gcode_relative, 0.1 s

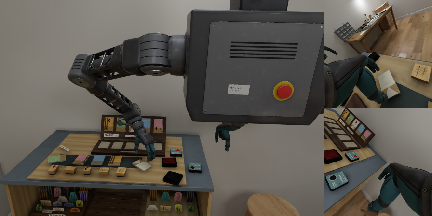R 394 -60 123, -1 0 -100, 94 34 -1, 53, tips 15 0 124, 15 93 125, 6 44 74, -10 40 66. L 354 327 67, -1 6 -100, 59 81 4, 73, tips 15 -4 124, 24 -90 125, 6 -93 125, -10 -41 66. Base. Camera -620 209 652, 95 3 -33, 4 -100 2

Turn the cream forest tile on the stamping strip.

T1 G91 G1 X0.0 Y0.0 Z0.0 A0.0 B0.0 C0.0 S53.3
T2 G91 G1 X-0.3 Y0.6 Z0.3 A0.0 B-0.2 C3.7 S64.5
T2 M100 (index) 0.0 2.8 -0.2
